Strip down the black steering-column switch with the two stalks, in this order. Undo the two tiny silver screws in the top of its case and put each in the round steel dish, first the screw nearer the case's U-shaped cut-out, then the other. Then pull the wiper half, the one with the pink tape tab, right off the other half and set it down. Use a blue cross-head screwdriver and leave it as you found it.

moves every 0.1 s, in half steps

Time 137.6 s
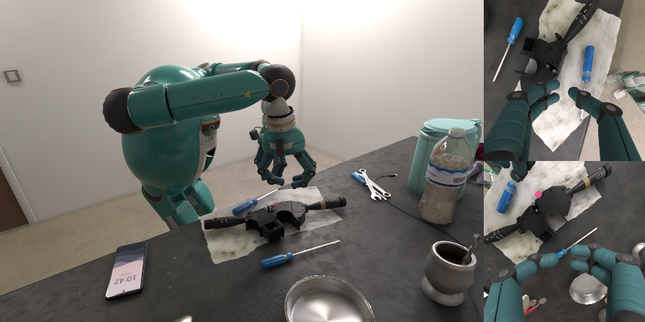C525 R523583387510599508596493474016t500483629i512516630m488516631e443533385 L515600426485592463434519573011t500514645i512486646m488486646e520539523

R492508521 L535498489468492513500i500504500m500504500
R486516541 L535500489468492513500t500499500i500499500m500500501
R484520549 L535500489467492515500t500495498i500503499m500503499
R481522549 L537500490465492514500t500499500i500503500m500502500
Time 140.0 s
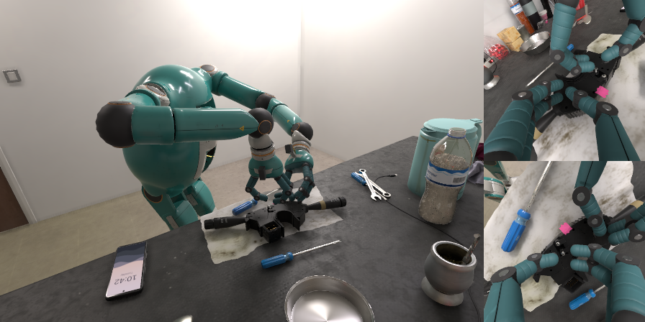C525 R514609411509599508596493473016t500483629i512516630m488516631e439539383 L531611414476550417419536546002t500510646i512490647m488491647e523572533

L502510501
L500504500
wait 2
L500502500
L500506500
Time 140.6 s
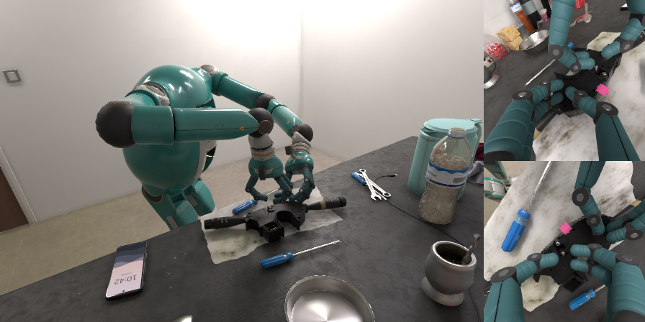C525 R514609411509599508596493473016t500483629i512516630m488516631e438539383 L531612414476550417419536545002t500510646i512490647m488491647e523573533

L500510500
L500510500
L500508500
L500510500
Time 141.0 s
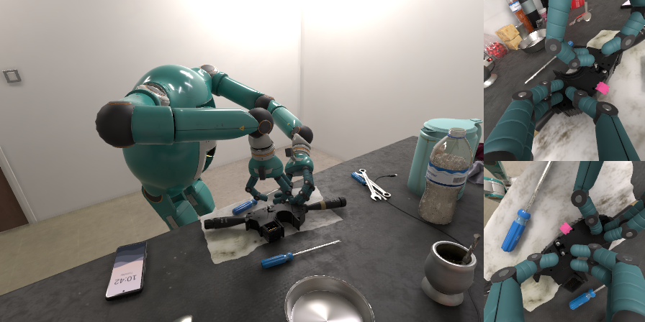C525 R514609411509599508596493473016t500483629i512516630m488516631e438539383 L531613414476550417419536545002t500510646i512490647m488491647e522574533

L500500500
hold
hold
hold
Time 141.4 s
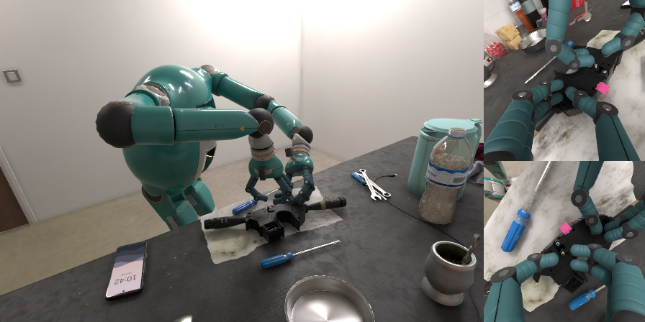C525 R514609411509599508596493473016t500483629i512516630m488516631e439539383 L531613414476550417419536545002t500510646i512490647m488491647e522574533

hold
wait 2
L501506498
L500508500
L500512500
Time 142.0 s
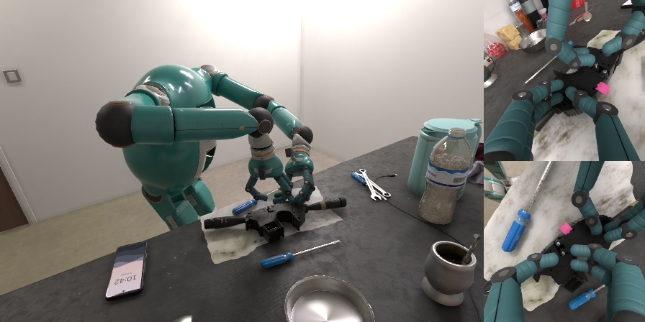C525 R514609411509599508596493473016t500483629i512516630m488516631e438539383 L531613414476550417419537545002t500510646i512490647m488490647e522574533

hold
L500514500
hold
hold
hold
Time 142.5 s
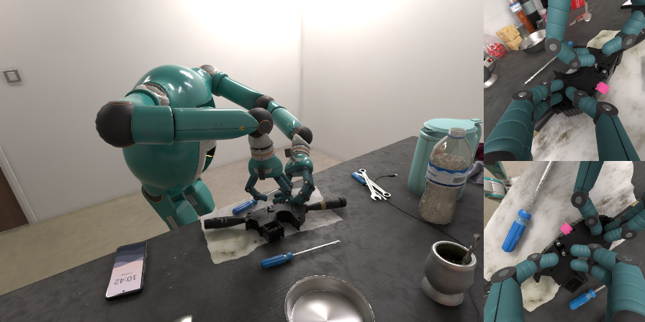C525 R514609411509599508596493473016t500483629i512516630m488516631e439539383 L531613414476549416419537545003t500510646i512490647m488490646e522574533

R501508498
R500518500 Lm500501501
R499522502
R502520501 Lm500502501
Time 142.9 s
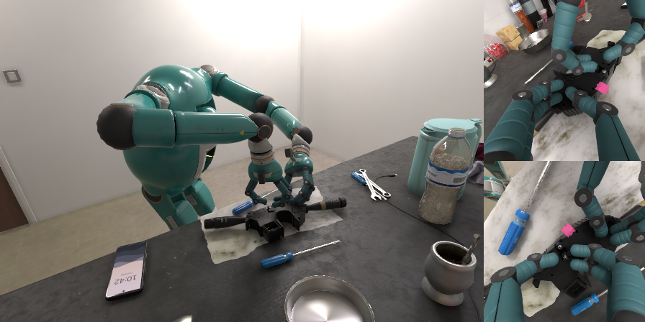C525 R514612412509599508596493473016t500483629i512516630m488516631e439540383 L531613414476549416419537545003t500510646i512490647m488490647e522574533

R503512499
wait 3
Lm500501500
hold
R502500497
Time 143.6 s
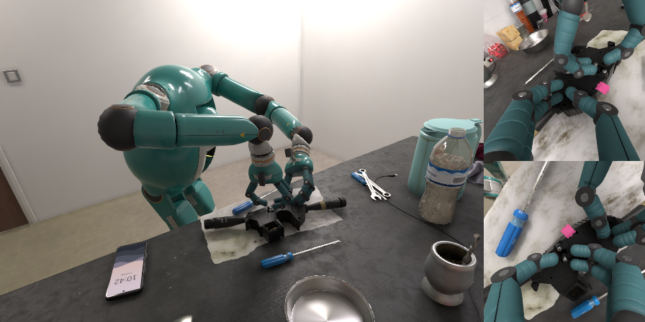C525 R514613412509599508596493473016t500483629i512516630m488516631e439541383 L531613414476549416419537545002t500510646i512490647m488491647e522574533

hold
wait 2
R501502498
R501504498
R501508498
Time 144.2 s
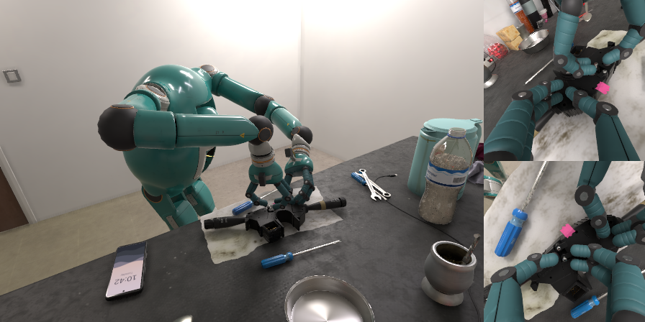C525 R514614411509599508596493473016t500483629i512516630m488516631e439541383 L531613414476549416419537545002t500510646i512490647m488491647e522574533

R501508498
R501508498
R501506498
R501506498
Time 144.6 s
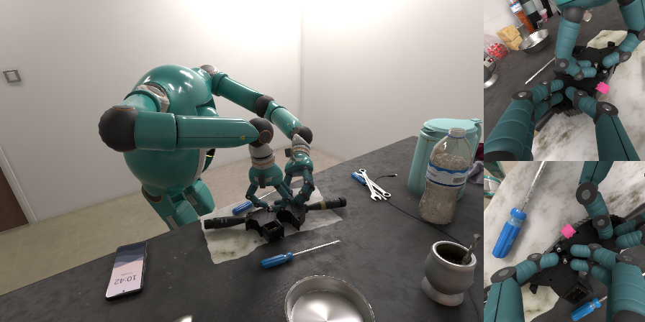C525 R514615411509599508596493473016t500483629i512516630m488516631e439541383 L531613414476549416419537545002t500510646i512490647m488491647e522574533

R503506499
R501508498
R501500498m500501500
hold
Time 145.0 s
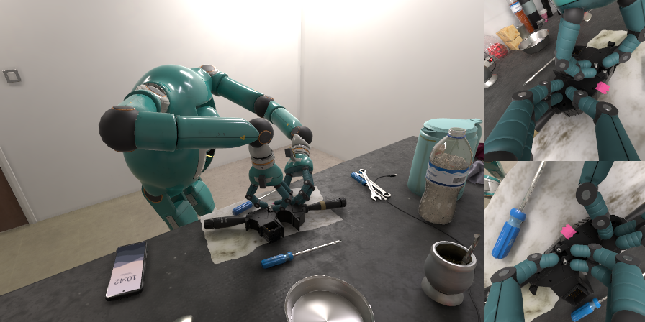C525 R514615412509599508596493473016t500483629i512516630m488516631e439542383 L531613414476549416419537545002t500510646i512490647m488490647e522574533

hold
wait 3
R501500498
R503496499
R503496499500498500500
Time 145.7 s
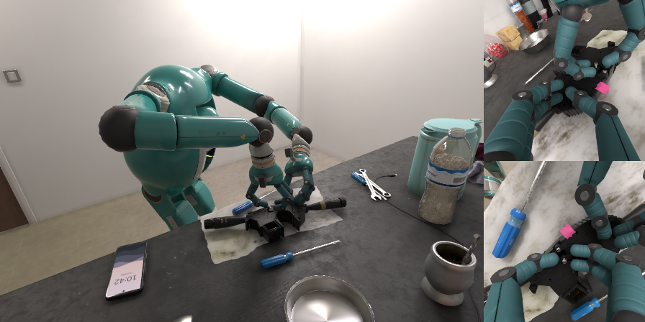C525 R514614412510599508596493473016t500483629i512516630m488516631e439541383 L531613414476549416419537545002t500510646i512490647m488491647e522574533

R501500498
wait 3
Rt500505500i500495500m500495500
hold
Rm500495500 Lm500502500
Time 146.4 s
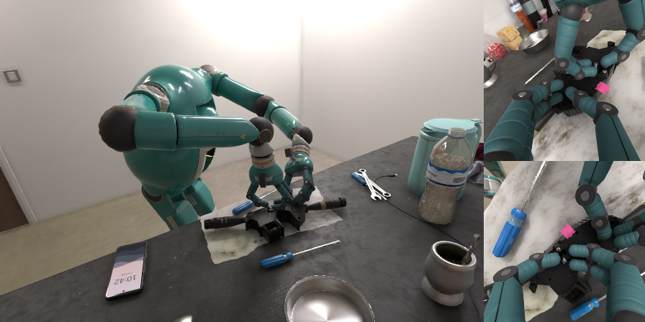C525 R514614411509599508596493474010t500487629i512513630m488513631e439541383 L531613414476549416419537545002t500510646i512490647m488491647e522574533

Rt500503500i500495500m500495500
Rt500503500i500495500m500495500
Rt500503500i500495500m500495500
Rt500504500i500495500m500495500
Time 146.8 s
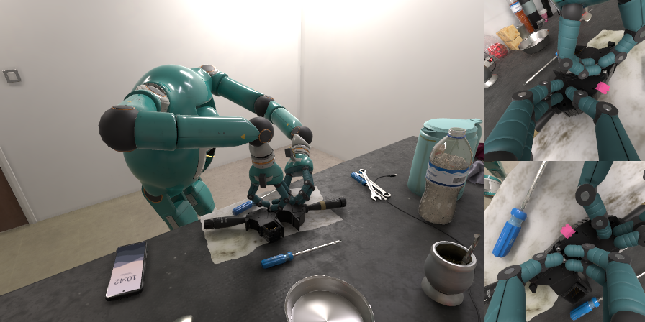C525 R514614411509599508596493474002t500490629i512509630m488508631e439541383 L531613414476549416419537545002t500510646i512490647m488491647e522574533

Rt500504500m500500499
Rt500499500i500501500m500499499
Rt500500499i500500499m500497498
hold
Rm500497499
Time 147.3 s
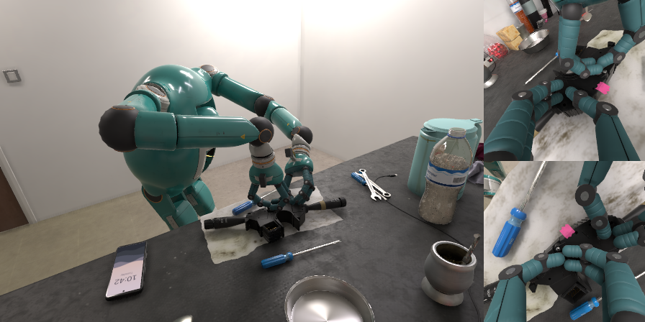C525 R514614411509599508596493474000t500492629i512506630m488507630e439541383 L531613414476549416419537545002t500510646i512490647m488491646e522574533

Ri500499500
hold
R500498500
R500496500t500501499
R501496498i500499500m500497499 Lm500501501
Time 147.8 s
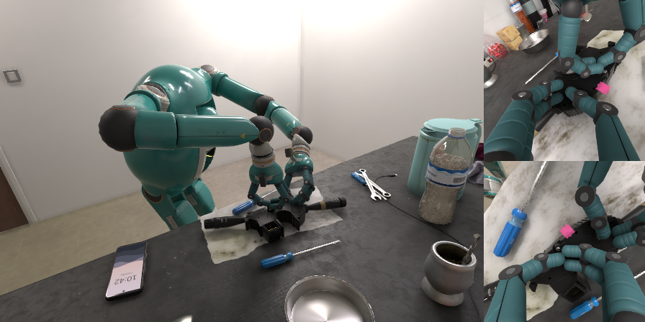C525 R514614412509599508596493474000t500492629i512505630m488507631e439541383 L531613414476549416419537545002t500510646i512490647m488491646e522574533

R501494498t500502499
R501492498
R500490500t500503498i500499499m500496498
R500488500i500498499 Lm500501500
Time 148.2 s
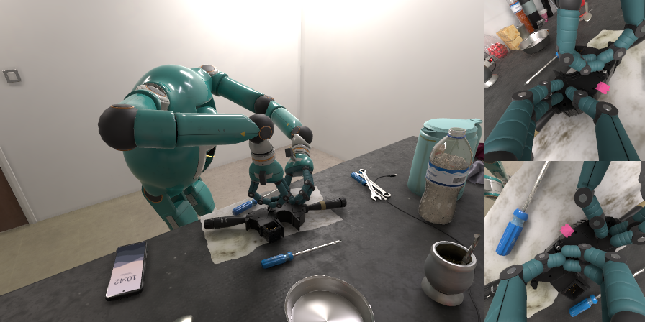C525 R514612412509599508596493474000t500493629i512504630m488505630e439541383 L531613414476549416419537545002t500510646i512490647m488491647e522574533

R501486498
R502482497t500502499i500499500m500498499
R501474498t500501500i500500501
R501468498
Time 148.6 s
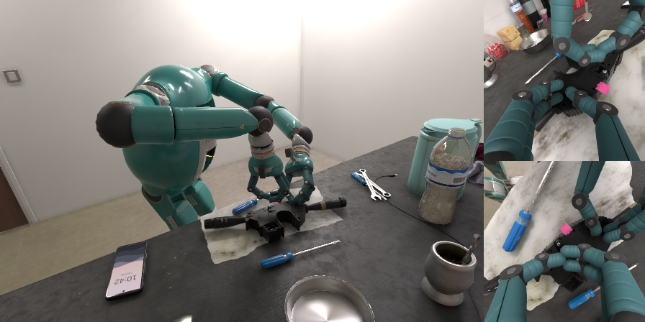C525 R514607412509599508596493474000t500493629i512504630m488505630e439539383 L531613414476549416419537545002t500510646i512490647m488491647e522574533

R501474498
R501488498t500501499
hold
hold
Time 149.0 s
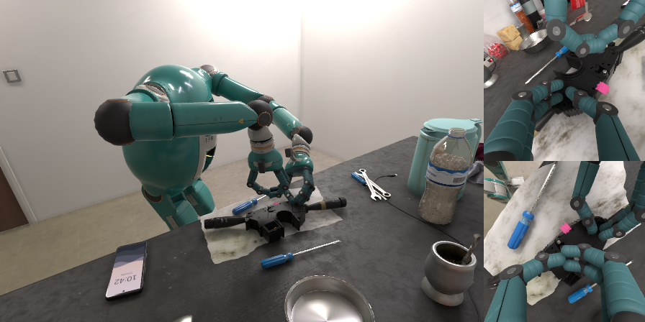C525 R514604411509599508596493474000t500493629i512504630m488505630e438538383 L531613414476549416419537545002t500510646i512490647m488491647e522574533

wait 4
R501504498
hold
R501502498
hold
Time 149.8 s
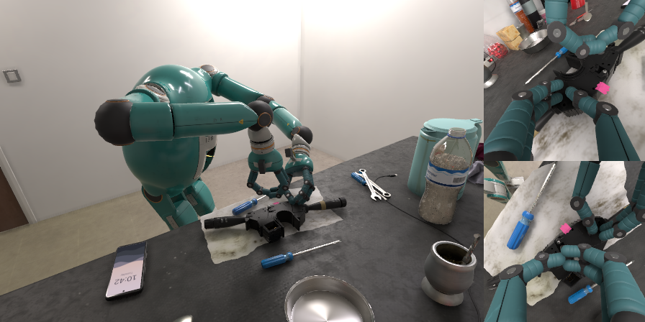C525 R514605412509599508596493474000t500493629i512504630m488505630e438538383 L531613414476549416419537545002t500510646i512490647m488490647e522574533

R506498475499510497500
R514496436495530490500
R520494408493542484500
R521492400493544481500
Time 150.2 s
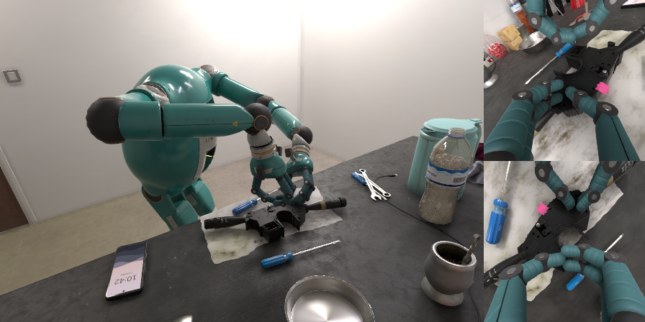C525 R517604400517599503589486457000t500493629i512504630m488505630e435537383 L531613414476549416419537545002t500510646i512490647m488490647e522574533

R522492398492544483500
R522492401492546483500
R523494399490546482500
R522498398490544482500
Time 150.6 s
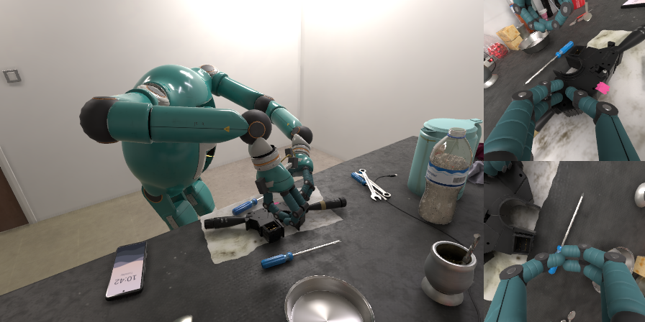C525 R523602375529595487564471429000t500493629i512504630m488505630e432536382 L531613414476549416419537545002t500510646i512490647m488490647e522574533

R522502398492542483500t500502499
R524506397491542485500i500499499e516508501
R524506397491542485500
R524506397492542483500t500503498m500497499
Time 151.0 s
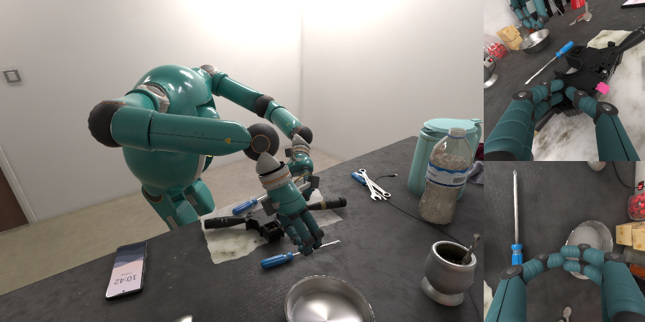C525 R528602356533591474538462416000t500493629i512503630m488505630e435538383 L531613414476549416419537545002t500510646i512490647m488490647e522574533

R523512399491540485500
R524520402491538485500
R521534421493530489500
R513550449496516495500
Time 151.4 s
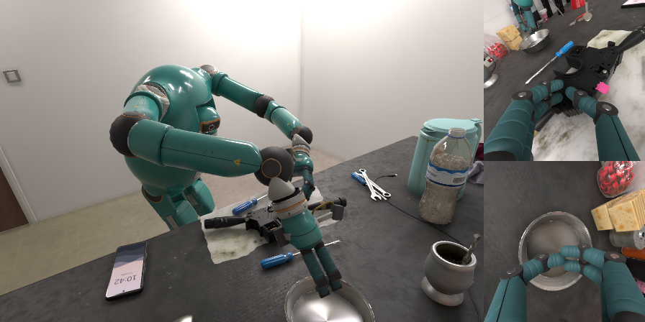C525 R533606335533585460510455411000t500493629i512503630m488505631e443545383 L531613414476549416419537545002t500510646i512490647m488490647e522574533

R507554474 Lm500502500
R505548484498500499500
R504534490
hold
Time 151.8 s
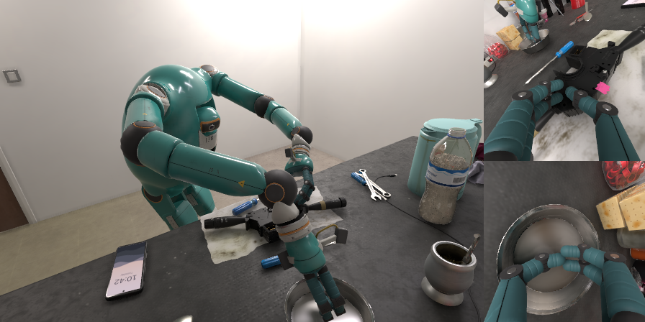C525 R534616331533585459507454411000t500493629i512503630m488505631e447551384 L531613414476549416419537545002t500510646i512490647m488490647e522574533

hold
hold
R501504498
hold
hold
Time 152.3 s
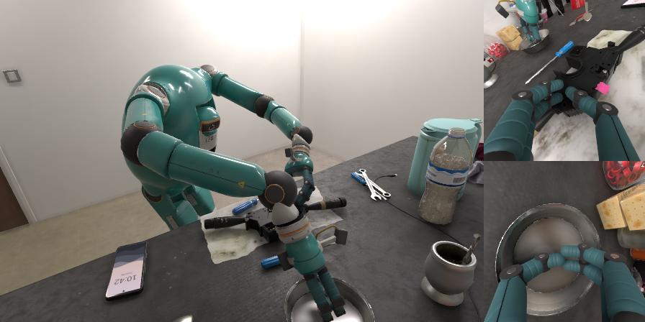C525 R534616331534585459507454412000t500493629i512503630m488505631e447551384 L531613414476549416419537545002t500510646i512490647m488491647e522574533

R502504501
R502508501 Lm500502499
R501512498
R501512498
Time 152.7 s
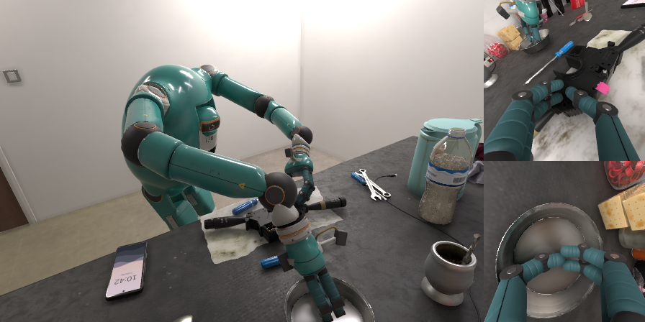C525 R534617331533585459507454411000t500493629i512503630m488505631e447552384 L531613414476549416419537545002t500510646i512490647m488490646e522574533

R501510498
R501500498 Lm500502500
hold
hold
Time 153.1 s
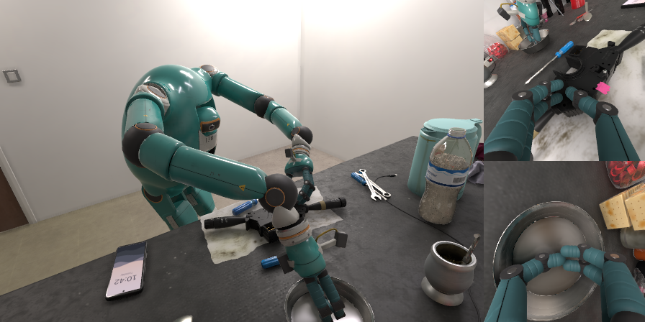C525 R534618331533585459507454411000t500493629i512503630m488505631e447552384 L531613414476549416419537545002t500510646i512490647m488490646e522574533

Lm500502501
hold
Lm500503501
Rt500502499m500498499
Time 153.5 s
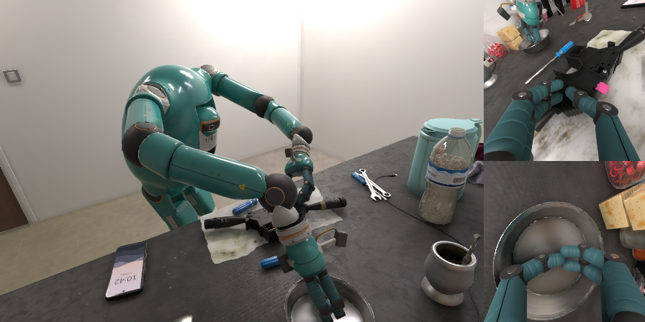C525 R534618331534585459507454411000t500493629i512503630m488505631e447552384 L531613414476549416419537545002t500510646i512490647m488490647e522574533

Rt500501500m500499500 L500516500
Rt500499500i500501500m500501500 Lm500502500
Rt500498500i500502500m500502500 L500514500
Rt500497500i500503500m500503500
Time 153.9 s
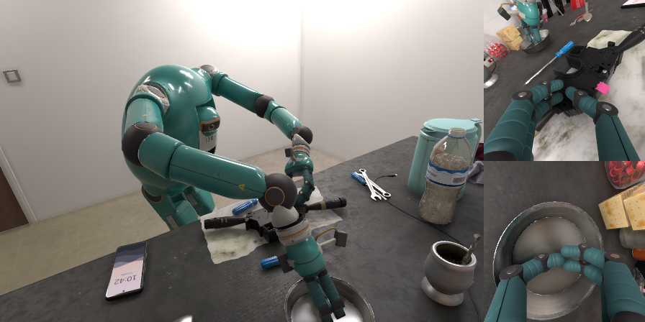C525 R534618331534585459507454411000t500492629i512504630m488505631e447552384 L531613414476549416419537545002t500510646i512490647m488491647e522574533

Rt500496500i500504500m500504500 Lm500502499
Rt500490500i500510500m500510500
R502502501t500486502i500511501m500510500
Rt500486502i500509501m500508500
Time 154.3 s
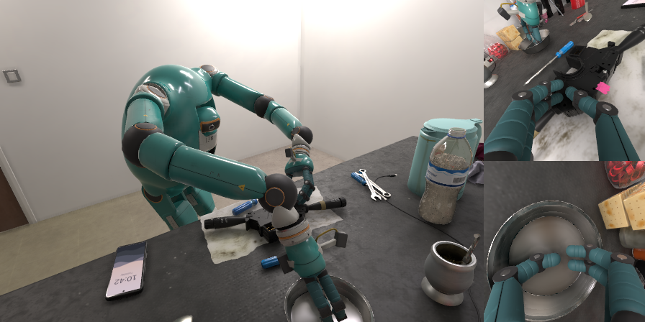C525 R534618331533585459507454411008t500486629i512511630m488512631e447552384 L531613414476549416419537545002t500510646i512490647m488491646e522574533

Rt500489501
hold
Rt500497499i500501500
Rt500499499i500501500
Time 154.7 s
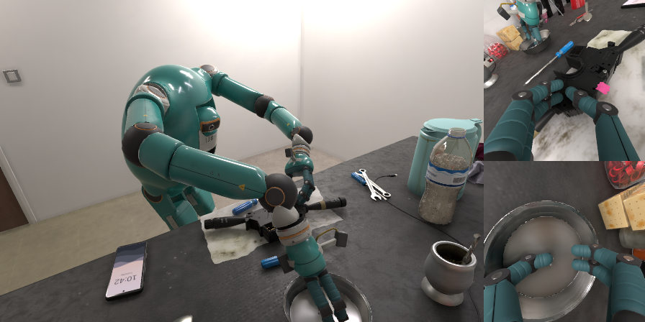C525 R534618331534585459507454411025t500475630i512517631m488518631e447552385 L531613414476549416419537545002t500510646i512490647m488491646e522574533

Rt500500499
Rt500501499
Rt500501500
Rt500502500
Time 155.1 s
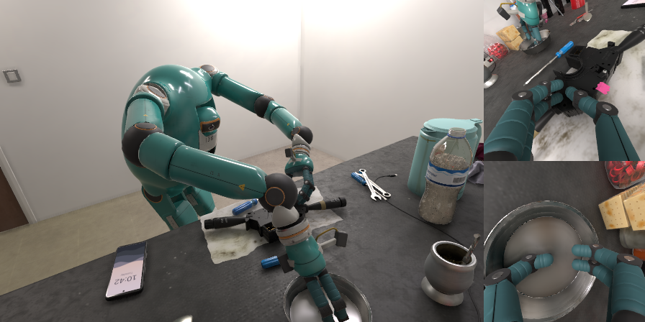C525 R534618331534585459507454411024t500477629i512518631m488518631e447552385 L531613414476549416419537545002t500510646i512490647m488491646e522574533

Lm500502500
Rt500502501
L500514500
hold
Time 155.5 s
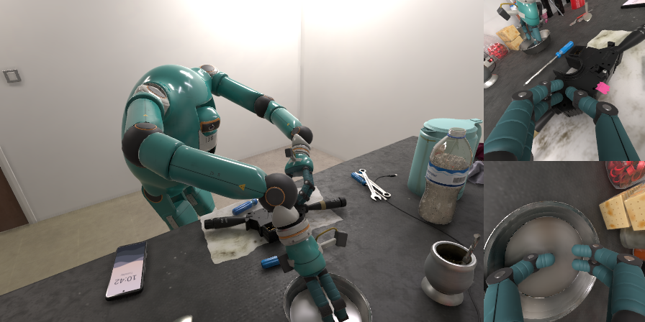C525 R534618331534585459507454411022t500479629i512518631m488518631e447552385 L531613414476549416419537545002t500510646i512490647m488491646e522574533

Rt500501500
Rt500501500
hold
Rt500501500 Lt500502500i500498500m500499500
